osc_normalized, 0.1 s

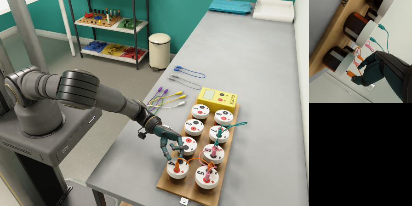R 524 68 102, 50 -83 -25, 86 51 2, 13, tips 13 21 104, 13 57 105, 5 35 61. Base. Camera 661 -414 730, -31 71 -63, 92 39 -1

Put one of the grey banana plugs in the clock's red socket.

[-0.054, 0.092, 0.082, 0.000, 0.000, 0.000, 0.68, 0.000, 0.000, 0.000, 0.000, 0.000, 0.000, 0.000, 0.000, 0.000, 0.000, 0.000, 0.000]
